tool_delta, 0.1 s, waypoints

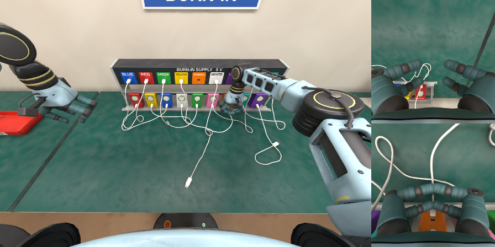R 233 477 465, 0 99 -12, -100 0 0, 0, tips 19 -4 107, 19 5 108, -19 5 109, -19 -6 109. L -345 304 270, 0 100 0, -100 0 -1, 34, tips 19 25 110, 19 -25 109, -19 -25 109, -19 25 110. Base. Head 0 50. Camera 516, 0 77 64, 100 0 0

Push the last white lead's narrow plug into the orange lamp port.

R496500501t500513488i500480478m500480478r500521477 L500500500500500501501t500500500i500500500m500500500r500500500 B500500500 E500500
